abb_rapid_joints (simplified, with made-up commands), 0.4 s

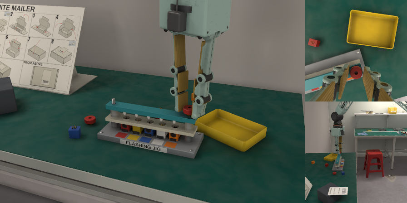R joints 35 49 90 0 41 170, 737 -495 113, 0 0 -100, -43 -91 0, 36. Torso joints 157. Camera 109 -652 416, 84 33 -42, 36 -93 -1
MoveAbsJ [35.0,49.1,89.8,0.0,41.2,170.1], v10, fine, tool0;
g_MoveTo 36.3;
Set_torso [157.1];

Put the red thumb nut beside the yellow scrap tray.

MoveAbsJ [35.0,49.1,89.8,0.0,41.2,151.7], v10, fine, tool0;
g_MoveTo 25.3;
